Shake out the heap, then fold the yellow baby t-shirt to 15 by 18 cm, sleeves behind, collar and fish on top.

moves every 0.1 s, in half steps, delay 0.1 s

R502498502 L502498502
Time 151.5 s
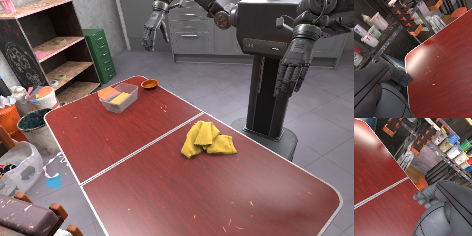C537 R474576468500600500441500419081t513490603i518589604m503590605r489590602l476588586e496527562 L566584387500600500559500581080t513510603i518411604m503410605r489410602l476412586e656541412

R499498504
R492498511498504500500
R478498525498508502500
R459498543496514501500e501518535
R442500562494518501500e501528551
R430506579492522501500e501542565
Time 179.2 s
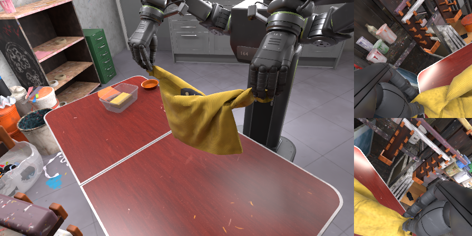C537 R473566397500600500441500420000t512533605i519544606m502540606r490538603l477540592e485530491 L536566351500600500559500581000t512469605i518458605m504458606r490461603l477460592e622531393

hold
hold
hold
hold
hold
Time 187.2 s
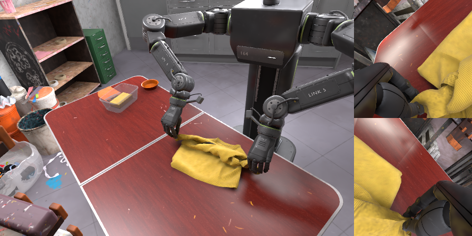C537 R483648414500600500440500420000t512533605i519544606m502540606r490538603l477540592e469568494 L546648368500600500560500580000t512469605i518458605m504458606r490461603l477460592e627568380

hold
hold
hold
hold
hold
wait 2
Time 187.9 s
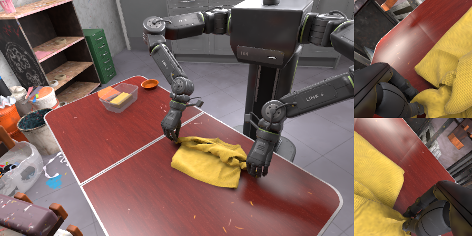C537 R482650413500600499441500420000t512533605i519544606m502540606r490538603l477540592e469570493 L545650367500600500560500580000t512469605i518458605m504458606r490461603l477460592e626570380

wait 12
Rt506537477i496477488m503488492 Lt506462478i497522488
Rt504526486i497487494m501496496r499506501l498506501 Lt504473487i498513494m500505496r499494501l498495501
Rt501502497i499505499m500512499r499516501l497517501 Lt501497498i500493500m500490499r499484501l497485501
Rt501483500i500517500m500524501r499522500l499522500 Lt500515500i499482500m500480499r499477500l500476500
Rt502478501i503519499m502524501r500520499l501519499 Lt500520500i498478499r500479499
Rt501478501i502518498m502517499r501512499 Lt500521501i498480499m500485500r501488499l502488499
Rt500490500i501508499m501506498r501507499l502507499 Lt500509500i500491500m500493500r501494499l501494499
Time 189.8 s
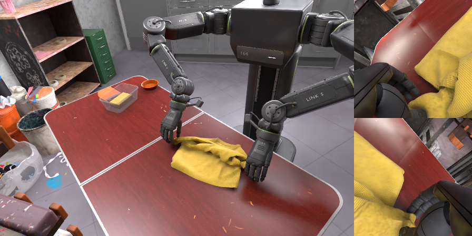C537 R482650413500600499441500420031t513519605i517561606m503562607r489561603l476562592e469570493 L545650367500600500560500580029t513482604i518440605m503440605r489438603l476437593e626570380

Rt500498500i500501500m500501499 Lt500502500i500498500
hold
Rl500501500 Lt500499500
Li500501500
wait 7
R500498502 L502496500
R497490504 L504490499
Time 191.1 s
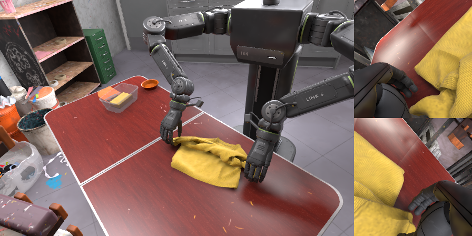C537 R482650413500600499441500420039t513514605i517565605m503565605r489565602l477567592e469570493 L545650367500600500560500580038t513486604i517435605m503435605r489435602l477433592e626570380

R495478505502498500500 L507480497
R493466507e499476510 L508470497500498500500
R495460507e498472512 L510464497
R499456506500494502500e501468510 L508460499500502500500
R505456507500490502500e500472512 L508460501500506500500e516476502
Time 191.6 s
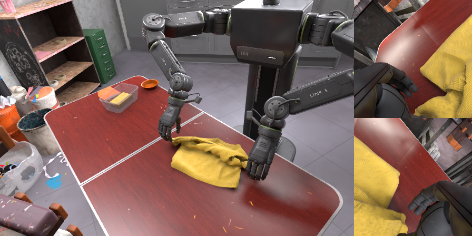C537 R481646414500600500441500419039t513514605i517565605m503565605r489565602l477567592e468567495 L546646367500600500559500581038t513486604i517435605m503435605r489435602l477433592e628568380

R515458508500486500500 L507458509500512500500e516470504
R525460510500484500500 L510460518500516500500
R539464510500482500500 L512462528500518500500
R549466511500482500500 L515466537500520500500
R557472512500482500500 L514468542500518500500
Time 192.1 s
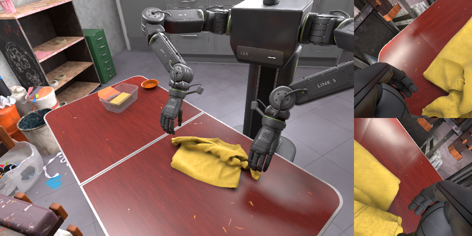C537 R485638415500600500449500414039t513514605i517565605m503565605r489565602l477567592e468562498 L548639369500600500566500575038t513486604i517435605m503435605r489435602l477433592e632563381

R559476511500484500500 L513472546500518500500
R557482510500486500500 L512478544500514500500
R553486508502488500500 L510484542500512500500
R540492506 L506488529
L503494519500506500500
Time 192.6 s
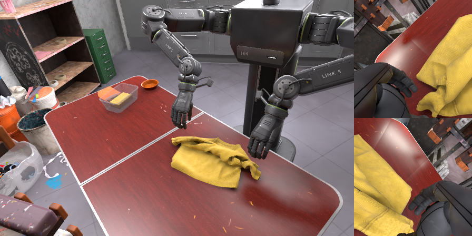C537 R496634417499600500458500409039t513514605i517565605m503565605r489565602l477567592e469560498 L550634377500600500573500568038t513486604i517435605m503435605r489435602l477433592e636561382

hold
L501498504
hold
hold
R508502499 L499502510
R515504496 L495506518
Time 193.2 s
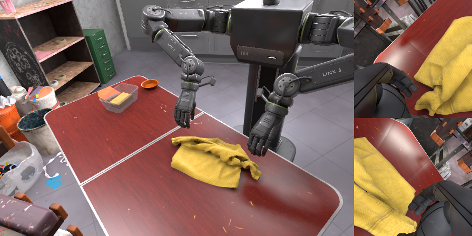C537 R498634417499600501459500409039t513514605i517565605m503565605r489565602l477567592e469560496 L550634378500600500574500567038t513486604i517435605m503435605r489435602l477433592e637561382

R523510493498500500500 L492510527
R527514492e508508473 L489514531500502500500
R532518490e511510467 L489516535
R534520491e511510467 L487520536
R534524491e511514465 L489524537502502500500e472510496
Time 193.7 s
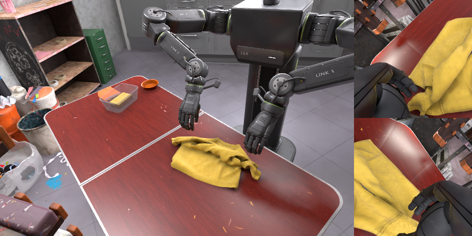C537 R502637415500600500459500409039t513514605i517565605m503565605r489565602l477567592e470561493 L549636383500600500575500566038t513486604i517435605m503435605r489435602l477433592e634562381

R532526490 L489528535500504500500
R529530492500500498500 L491532531
R525530492 L492534527
R519532495498498498500 L495534523500502500500
R513532496 L495536518
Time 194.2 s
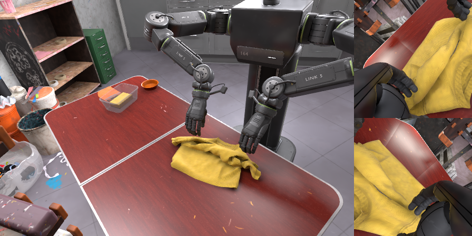C537 R508642413500600500459500409039t513514605i517565605m503565605r489565602l477567592e472564487 L547642389500600500576500565038t513486604i517435605m503435605r489435602l477433592e629565380

R508534497 L498538512500502500500
R506534499 L499540510
R506534501500500500500 L499538506
R504532501 L499534504e488518498
R502530500 L496526499
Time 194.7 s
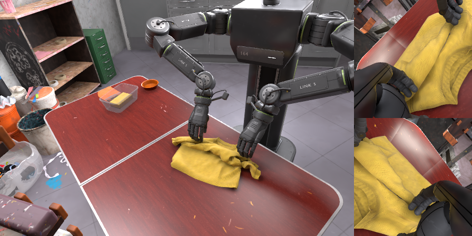C537 R509649412500600500460500408039t513514605i517565605m503565605r489565602l477567592e473569484 L546650391500600500577500564038t513486604i517435605m503435605r489435602l477433592e626570380

R502526500 L493518495
L493512493
R502510502e503502494
hold
hold
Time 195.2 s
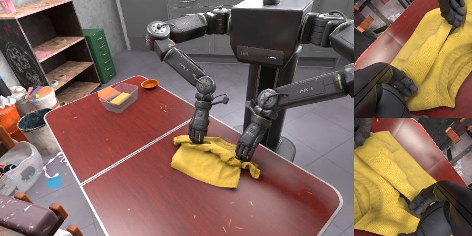C537 R509653412501600500460500409039t513514605i517565605m503565605r489565602l477567592e473572483 L545653390500600500577500564038t513486604i517436605m503435605r489435602l477433592e624572380

Rm500499500
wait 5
R500502502i501500500 Lm500501500
hold
hold
R500500500m501500501
hold
Lm500499500
Ri499500500
R500502502 L500502502
R502504502m499500500
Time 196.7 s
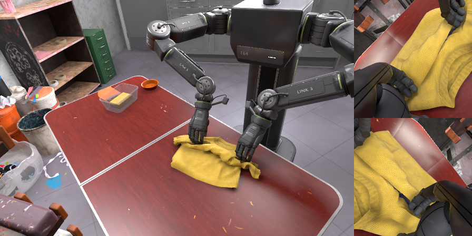C537 R509653412500600500459500409038t513514605i518565605m504564606r489565602l477567592e473572483 L545653390500600500577500564038t513486604i517436605m503435605r489435602l477433592e624572380

L500504502
hold
hold
L502504502
R500504502
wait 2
Ri501500500m500501501 Li501500500
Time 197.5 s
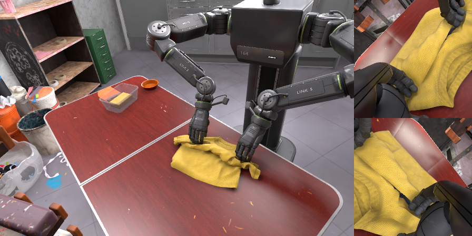C537 R509653412500600499460499409039t513514605i517565605m503564605r489565602l477567592e473572483 L545653390500600500577500564038t513486604i517435605m503435605r489435602l477433592e624573380

L500502500502500500500
hold
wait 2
R499494504t499503500i500497500m500498500r500498500l500498500 L502492502t500497500i500502500m500502500r500503500l500502500
R501484506502502500500t500507499i499496500r500494500l500494500 L503480505t500495500m500501500r500506500l500506500
R503480508t501522495i499489498m500494499l500494500 L507476509t501483497i499508499m500504500
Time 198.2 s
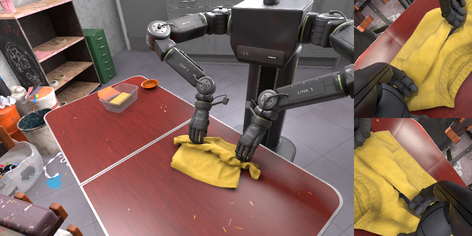C537 R509653412500600499460500409037t513515605i518564605m503564605r490564602l477566592e473572483 L545653390500600500577500564036t513485604i518437605m503436605r489436602l477434592e625573380

R506480513t503534487i499482495m500490497r500494500l500494500 L510478514t500499500i499500500m500501500r500502500l500503500
R508492513t503527490m500491498r500495500l500495500 L510492514t501488497i499507499m500504499r500504500l500504500
R506504511t499485504i500506502m500502501r500502500l500502500 L508504511t499506501i500498500m500501500r500499500l500499500
R505510507t498475507i501511503 L503512505i500499501
Rt498472507i501512503
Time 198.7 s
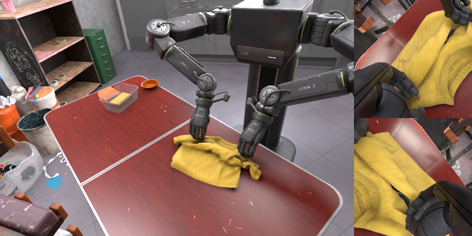C537 R510651414500600500459500409009t514534601i517554604m503557604r489559602l477560592e473571484 L546651392500600501577500564023t513476603i517442605m503440605r489441602l477439592e626571380

Rt499489502i500504501
R502502502t500499500
hold
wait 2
L502502502
R500502502 L502504502
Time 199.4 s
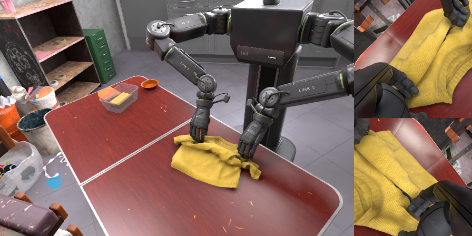C537 R510652414500600500459500409031t513518604i517561606m503561605r489561602l477563592e473572484 L546652392500600501577500564029t512481604i517439606m503439605r489439602l477438592e626572380

R500504502
R500506502 L500504500
R502508502i500499499 L500504500
R502508502 L500506502
L500506502
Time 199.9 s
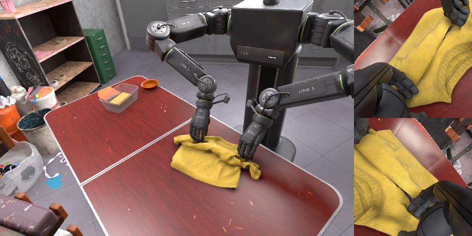C537 R510653414500600500459500409031t513518604i517561605m503561605r489561602l477563592e473573483 L546653392500600501577500564029t512481604i517439606m503439605r489439602l477438592e626573380

L500506502
R500504502 L502506502
Ri501500500 L502506502i501500499
R500504500
Rm500500501 Lm500500501
hold
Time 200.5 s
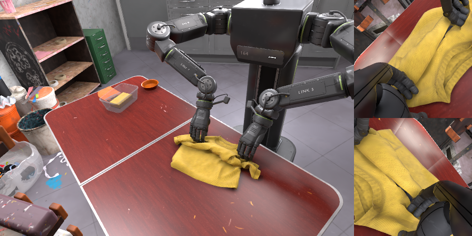C537 R510654414500600500459500409030t513518604i518560605m503560605r489561602l477563592e473573483 L546654392499600500577500564029t512482604i518440605m503440605r489439602l477438592e626574380

Ri500501501
R502504502m500501501 Li500500501
Lm500499501
Ri499501500
hold
Rm500501501 Li500499500
hold
Rt500503500i500496500m500497500r500497500l500496500 Lt501497500i500504500m500503500r500504500l500504500
Rt500504500i500495500m500495500r500495500l500495500 Lt501495500i500505500m500505500r500505500l500505500
Rt500504500
Rt500504500i500495500m500496500r500496500l500495500 L502504502t500496500i500505500m500504500r500505500l500505500
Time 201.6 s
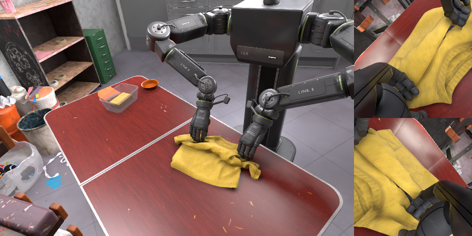C537 R510654414500600500459500409024t513520604i517557605m503557605r489558602l477559592e473573483 L546654392499600500577500564023t513479604i518443605m503443605r489443602l476441592e626574380

Rt500504500i500495500m500496500r500496500l500495500 Lt500497500i500505500m500504500r500505500l500506500
Rt500504500i500495500m500496501r500496500l500495500 Lt500497500i500505500m500504500r500505500
R500506502t500504500i500495500m500496501r500496500l500495500 Lt500497500i500505500m500504500r500505500l501506500
Rt500504500i500495500m500496501r500496500l500495500 Lt500496500i500505500m500504500r500505500l501506500
R500504502t500504500i500494500m500496500r500496500l500494500 Lt500496500i500505500m500504500r500505500l500506500
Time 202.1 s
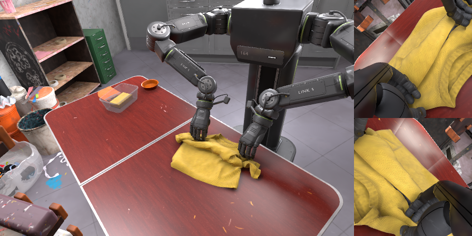C537 R510654414500600500459500409013t513526604i517551606m503551605r490552602l476552592e473573483 L546654392499600500577500564012t513474604i518449605m503449605r489450602l477449592e626574380

Rt500504500i500494500m500496500r500496500l500494500 Lt500496500i500505500m500504500r500505500l500506500
Rt500504500i500494500m500496501r500496500l501494500 Lt500496500i500505500m500504500r500505500l500506500
Rt500505500i500493499m500496501r500496500l501494500 Lt500496500i500505500m500504500r500505500l500506500
R502506502t500505500i500493498m500496500r500496500l501494500 Lt499495500i500506499m500504500r500505500
Rt500506500i500494498m500495500r500496500 Lt499495500i500506499m500504501r500505500
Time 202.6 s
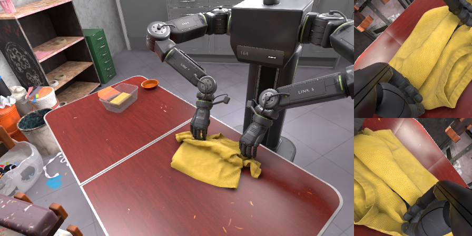C537 R510653414500600500459500409001t513530605i518543606m503545605r490546602l477543592e473573483 L546654392499600500577500564001t513469605i518456606m503455605r489457602l476458592e626574380

Rt500507499m500495500r500495500 Lt500494500i500505499m500504501
R501504504t500503499m500495500r500495500 L502506502t500493499i500505498m500505500
Rt500508498i500497499m500499499r500495500 Lt500492499m500504500
Rt502523491i499489496m501495497r500497500 L502504502t501486495i499507497m500502498
R500506502t505536481i498483491m501492495 Lt503471487i498512494m501506496
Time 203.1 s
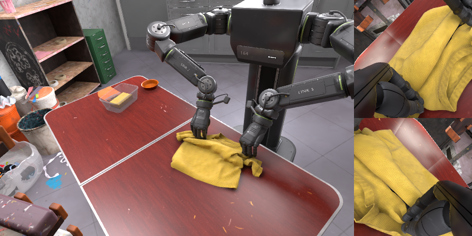C537 R510653414500600500459500409000t513531606i518542605m503541605r489539602l477540592e473573483 L546654392500600500577500564000t512467606i518462604m503461605r489462602l476460592e626574380

Rt506541475i496479489m501489494 Lt506459476i497518489m501509494
Rt506541475 L502504500t508460475i497519488m501510494
R500504502i497479488 Lt507464476m500510494
Lt507466477
Rm500488493 L500504500i497519489
hold
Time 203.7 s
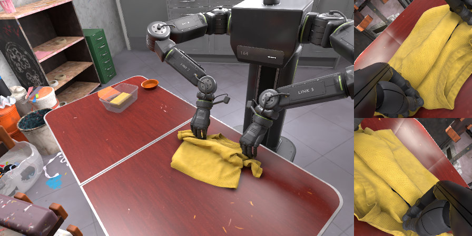C537 R510653415500600500459500409000t513534605i518541605m505542605r489538602l477540592e473573483 L546654392500600501577500564000t511458603i518462604m503461604r489462602l476460592e626574380

hold
hold
L502506502
hold
L502504502
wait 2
R498492500500502500500 L500492500500498500500
R498478500500504500500 L500478500
R498462500 L500460500500496500500
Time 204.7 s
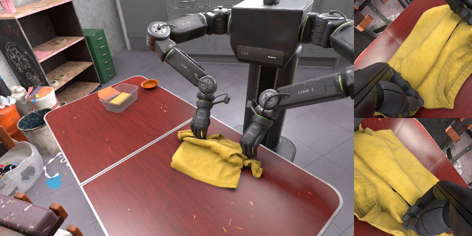C537 R511653415500600500459500409000t512535605i518542605m503542605r489538602l477540592e473573483 L546654392500600501577500564000t511458603i518462604m503460604r489462602l476460592e626574380

R500448500500506500500 L498444498498494500500
R500436500 L498432498498492500500
R498432500500506500500e501454506 L495428495e501454504
R497428495 L493426491500492500500e503452505
R495428493500504500500 L490426488500492500500t502505501i500497501m500498501r500496500l500497500e503450505
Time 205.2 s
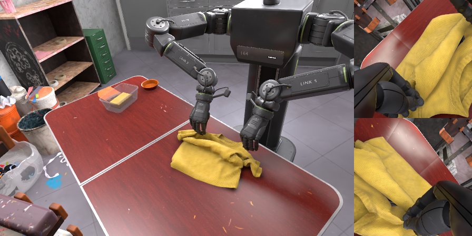C537 R510644414500600500456500410000t512536605i518542605m503542605r489538602l477540592e473568485 L546644391500600500574500567000t511458603i518462604m503460604r489462602l476460592e627569380

R493430491500504500500 L488428486500492500500
R493434491500504500500 L488432486
R493442491 L488442486500494500500t503489495i499506497m500503498
R493450491500502500500 L490452488t503485493i499508496
R495466495 L491466491500496500500t502490496i499505498m500502499
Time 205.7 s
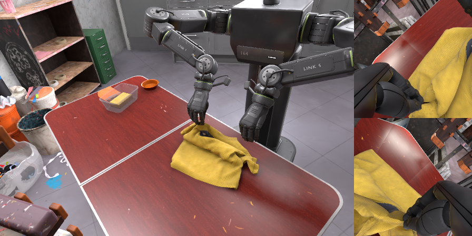C537 R509631412500600500453500411000t512536605i518542605m503542605r489538602l477540592e473559487 L544631388500600500571500570000t511462604i518459605m503459605r489458602l476457592e628560381

R498480498 Lt501499499i500501500m500500501
Lt501500500i500500501
Lt501500500
Lt500502500i500499500m500499500
L502500502t500502500
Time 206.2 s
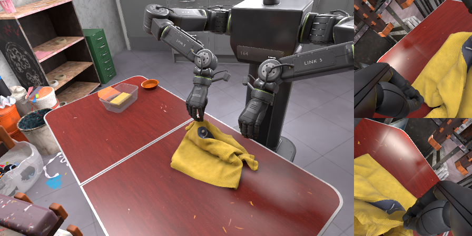C537 R508627411500600500453500412000t512536605i518542605m503542605r489538602l477540592e473557487 L542627387500600500570500572000t511461603i519459605m503459606r489458602l476457592e628558381

hold
Lt500499499
Li501498501
L502500502
Lt500498499
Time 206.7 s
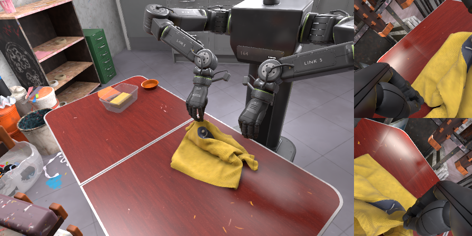C537 R508627411500600500453500412000t512536605i518542605m503542605r489538602l477540592e473557487 L542627387500600500570500572000t510462603i519460605m503458605r489458602l476457592e628558381

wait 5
Lt500501500i500498501m499500500
Lt500509502i501487503m499492503r501503497l501500499
Lt498528504i504471503m499480504r502511485l505507494
Lt498540502i504460499m499463502r503513468l509514479
Lt501541498i502465496m502461498r501506461l506511465
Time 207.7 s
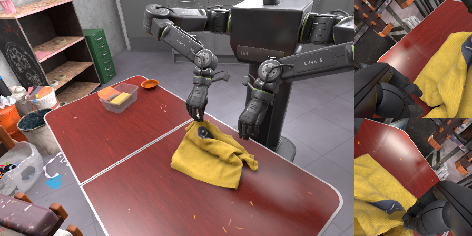C537 R508627411500600500453500412000t512536605i518542605m503542605r489538602l477540592e473557487 L543627387500600500570500572022t510477606i522439609m501445609r491466593l480461589e628558381

Li499479496r500497470l501503467
Lt502514497i498488496m504485496l499497479
Lt502505499i498494498r500498496l499497492
Ll500499497
Lr500500499
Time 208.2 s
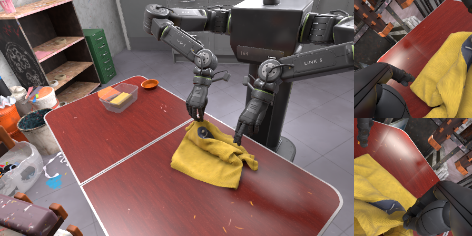C537 R508627411500600500453500412000t512536605i518542605m503542605r489538602l477540592e473557487 L543627387500600500570500572080t512511603i521413605m505410605r492466557l482467552e628558381

Lt500499500i499498499m500501500
L499500504500502500500t500489501i499506500m500506500
L499502508500508500500t500484501i500511500m500512500
L498504512500514500500t500484501i500511500m500512500
L498506516500518500500t500486500i500511499m500512500
L497508518500522500500t500487500i500512500m500512500
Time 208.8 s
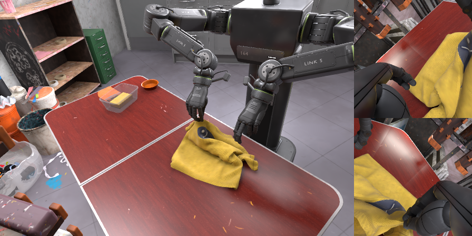C537 R508627411500600500453500412000t512536605i518542605m503542605r489538602l477540592e473557487 L542628388500600500573500569060t513496604i520424605m505421605r492466556l482467550e628559381

L497512520500526500500t500488500i500513500m500512500e500500500
L497514522500530500500t500495500i500511500m500512500
L497518522500532500500t500497500i500505500m500505500
L497522524500534500500t500498500i500503500m500505500
L497526522500534500500t500501500i500499500m501500500
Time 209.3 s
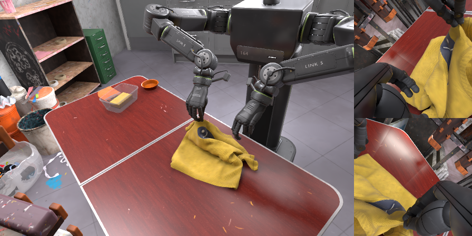C537 R508627411500600500453500412000t512536605i518542605m503542605r489538602l477540592e473557487 L542630392500600500584500554033t513484604i520439605m505437605r492466556l482467550e628559381

L495528521500536500500t500493499i500504499m500505499r500500499l500500499
L495530520500538500500t500499500i500501500m500502500
L495532520500538502500t500494499i500503500m500503499
L497534518500538502500t501486497i499507499m500506498r500500498l500500498
L498536516500536502500t500501500i500499500m500500501r500500501l500500501
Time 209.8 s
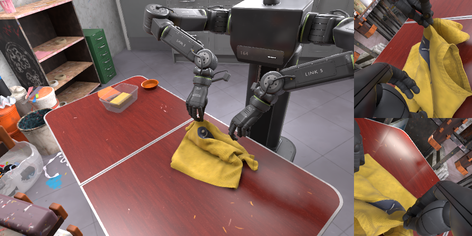C537 R508627411500600500453500412000t512536605i518542605m503542605r489538602l477540592e473557487 L540636395500600500595500532026t513479604i520441605m505440604r492466555l482467550e628562381

L498536514500534500500m500498501r500500501l500500501e484506500
L496538512500532500500
L496538512500528500500t500504501
L499538510500526500500
L499538508500522500500
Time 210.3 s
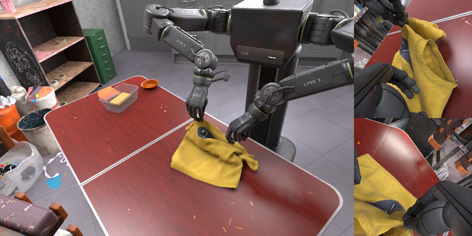C537 R508627411500600500453500412000t512536605i518542605m503542605r489538602l477540592e473557487 L540644398500600500599500511028t513481604i520440605m505440605r492467556l482467550e626564380

L499538506500520500500e490522497
L499534506500516500500e492526497
L499526504500512502500e496524497
Le496520499
hold
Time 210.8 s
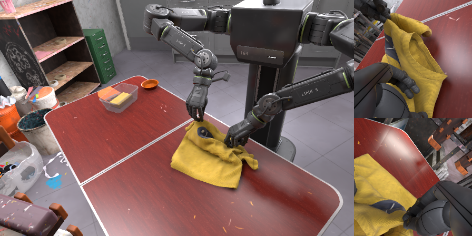C537 R508627411500600500453500412000t512536605i518542605m503542605r489538602l477540592e473557487 L539650399500600500600500499029t513481604i520440605m505440605r492467556l482467550e624567380

L502502502500502500500
hold
hold
hold
hold
L502502502500508500500
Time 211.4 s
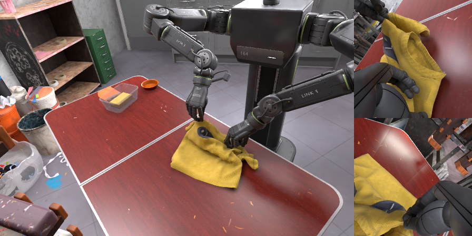C537 R508627411500600500453500412000t512536605i518542605m503542605r489538602l477540592e473557487 L539651399500600500600500498029t513481604i520440605m505440605r492467556l482467550e624568380

L501506504500516500500e490496501
L501508504500520500500
L501508504500520500500e490498501
L499508504e496506499
L500508502e496512499
